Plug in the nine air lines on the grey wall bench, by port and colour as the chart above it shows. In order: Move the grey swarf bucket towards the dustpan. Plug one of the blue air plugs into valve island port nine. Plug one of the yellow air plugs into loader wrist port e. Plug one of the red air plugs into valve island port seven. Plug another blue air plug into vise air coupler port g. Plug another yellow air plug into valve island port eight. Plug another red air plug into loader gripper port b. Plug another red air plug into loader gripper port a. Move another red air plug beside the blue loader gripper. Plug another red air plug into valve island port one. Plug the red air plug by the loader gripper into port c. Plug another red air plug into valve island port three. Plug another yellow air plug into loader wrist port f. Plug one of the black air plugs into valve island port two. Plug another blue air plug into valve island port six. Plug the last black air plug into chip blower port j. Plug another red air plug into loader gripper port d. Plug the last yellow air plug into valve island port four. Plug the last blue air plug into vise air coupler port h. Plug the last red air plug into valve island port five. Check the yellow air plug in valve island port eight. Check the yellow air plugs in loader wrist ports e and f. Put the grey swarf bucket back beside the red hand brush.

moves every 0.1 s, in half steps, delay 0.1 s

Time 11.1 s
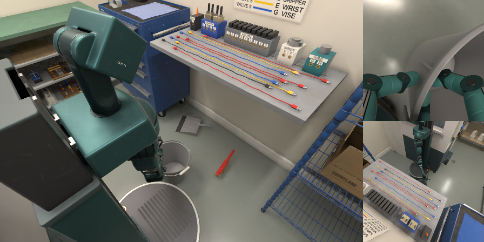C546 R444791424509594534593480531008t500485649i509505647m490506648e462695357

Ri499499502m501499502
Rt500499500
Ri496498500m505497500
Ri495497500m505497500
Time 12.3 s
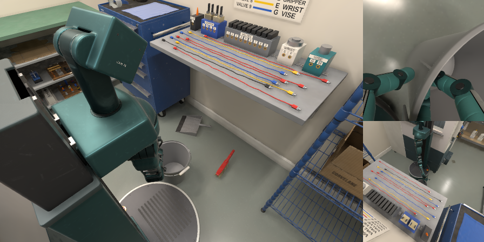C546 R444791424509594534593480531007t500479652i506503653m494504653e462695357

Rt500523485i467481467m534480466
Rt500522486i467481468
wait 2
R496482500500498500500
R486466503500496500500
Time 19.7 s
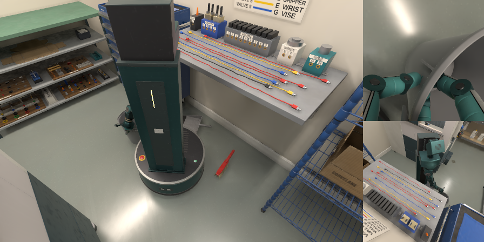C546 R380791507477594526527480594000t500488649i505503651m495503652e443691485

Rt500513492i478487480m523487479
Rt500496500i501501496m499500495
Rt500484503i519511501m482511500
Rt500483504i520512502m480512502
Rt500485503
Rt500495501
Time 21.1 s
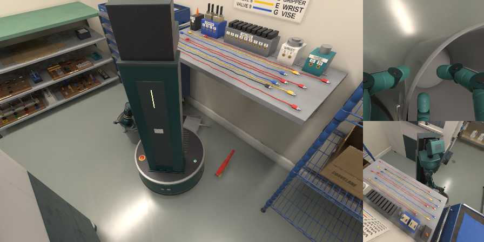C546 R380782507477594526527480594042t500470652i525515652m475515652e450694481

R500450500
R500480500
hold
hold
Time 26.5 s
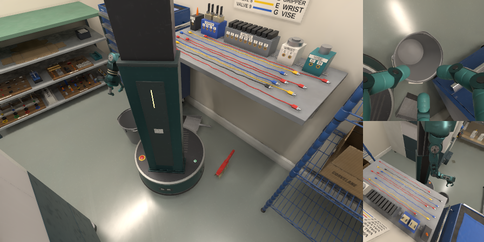C546 R380687507477594526527480594042t500470652i525515652m475515652e454613479

R500458500e499456502
R499456502e500456500
R500458500e500456500
R500456500e500456500
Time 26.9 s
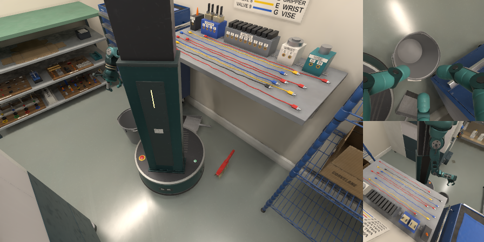C546 R380678507477594526527480594042t500470652i525515652m475515652e454604479

R500454500e500456500
R500454500e500456500
R500456500e500456500
R500458500e500456500
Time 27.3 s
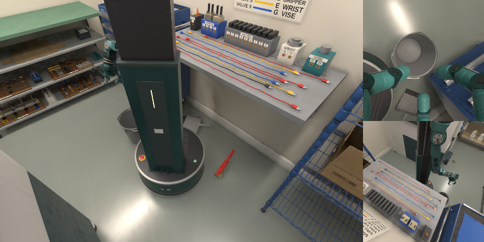C546 R380669507477594526527480594042t500470652i525515652m475515652e454595479

R500458500e500456500
R500456500e500456500
R500456500e500456500
R500458500e500456500
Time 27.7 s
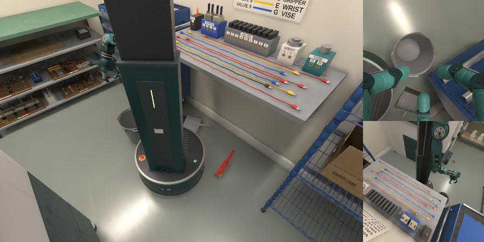C546 R380660507477594526527480594042t500470652i525515652m475515652e454586479

R500460500e500456500
R500464500e497456501
R500472500e497462501
R500482500e497476501
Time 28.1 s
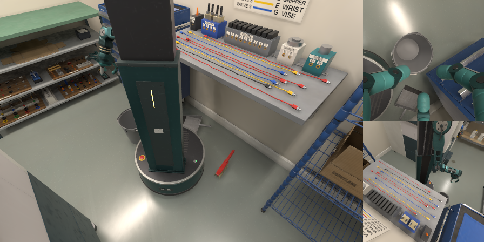C546 R380652507477594526527480594042t500470652i525515652m475515652e454577479

hold
hold
R506480522502502505500t500501500i499500500m501500500
R511460546503504512500t500505500i496498500m504498500
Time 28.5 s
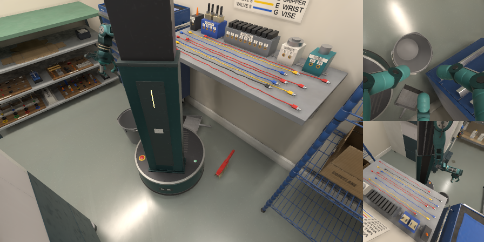C546 R380650507477594526527480594042t500470652i525515652m475515652e454574479

R521438568505506518500
R529426580506506520500t500505500i496498500m504498500
R540416583511506520500t500505500i496498500m504498500
R548412580513506521500t500503499i496498499m504498499
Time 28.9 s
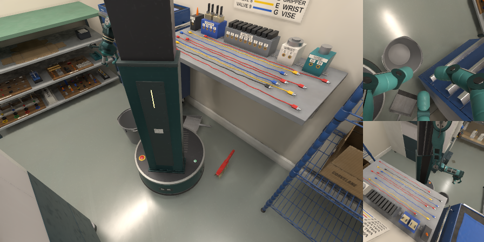C546 R383638519468590530532481593034t500475652i522513652m478513652e459575479

R556410572517506521500t500512495i485491493m515491493
R563410566518506519500t500501499i498499499m502499499
R569408558521506516500t500508497i490494495m510494495
R573406549522506514500t500495503i506504504m494503504
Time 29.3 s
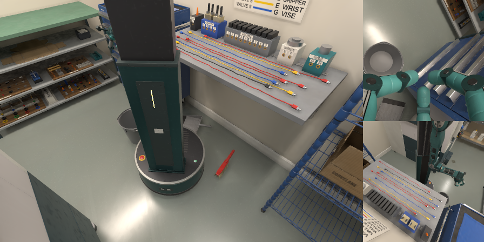C546 R394620534457581540539476589013t500484649i512507649m488507649e466576476

R573410538524504510500i505503503
R572416529523504508500
R559432519519504506500
R544450510515504505500
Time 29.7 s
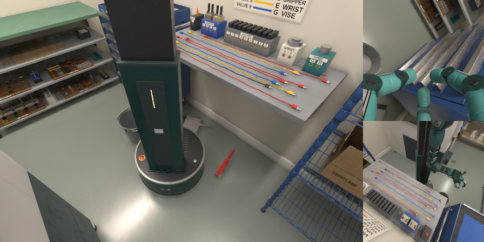C546 R408601543451569553543467584023t500480652i517510652m483510652e471576471

R523472503
R508490501
hold
hold
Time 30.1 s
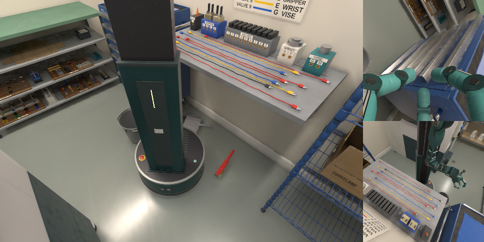C546 R414594545451565558546462581025t500479652i518510652m482510653e471576468

hold
hold
B500500498
B500500494
B500500486
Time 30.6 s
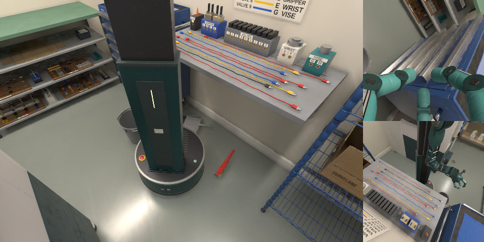C546 R415594545451565559546462580025t500479652i518510652m482510653e471576468

B500500478
R502498501 B500500471
B500500464
R502500501 B500500457
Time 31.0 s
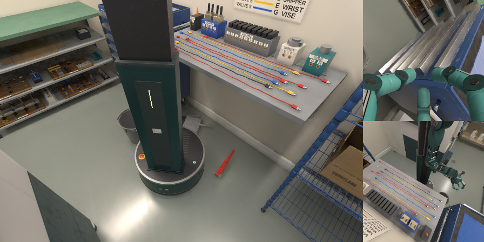C546 R422594549456565562552462576025t500479652i518510652m482510653e473576468

B500500451
B500500445
B500500439
B500500434
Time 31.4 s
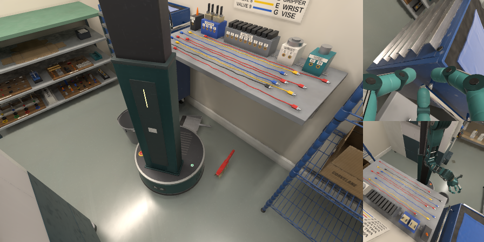C546 R436594554464565567562462569025t500479652i518510652m482510653e475576467

B500500429
R502498501 B500500425
B500500420
B500500417
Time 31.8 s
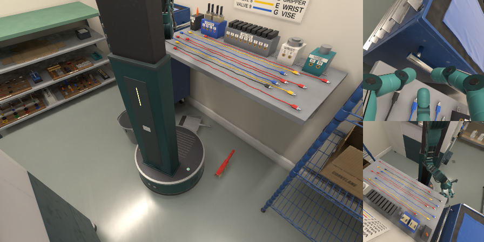C546 R461594559481565574576462553025t500479652i518510652m482510653e479576466

B500500415
B500500413
R501500498 B500500411
B500500410
